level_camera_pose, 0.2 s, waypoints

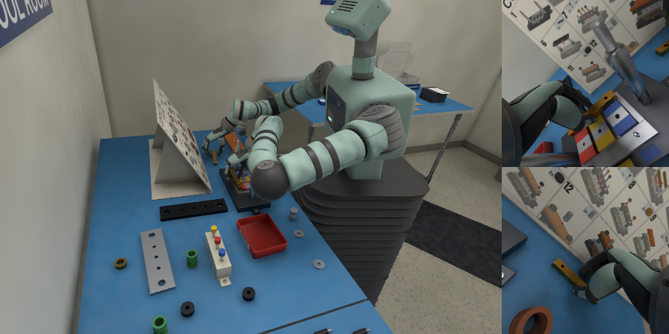R -100 597 1028, 0 100 0, -98 0 -18, 23, tips 12 22 104, 18 57 105, 3 58 105. L -9 566 828, 0 100 1, 93 -1 36, 8, tips 13 -29 104, 19 -49 105, 3 -50 105. Base. Camera 619, 4 53 85, 100 -7 0
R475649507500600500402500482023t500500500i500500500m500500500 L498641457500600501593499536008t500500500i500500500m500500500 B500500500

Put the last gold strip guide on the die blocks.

R475651507500600500402500482024m500500499 L498642457500600501593499536000t503476489i497518492m500508496
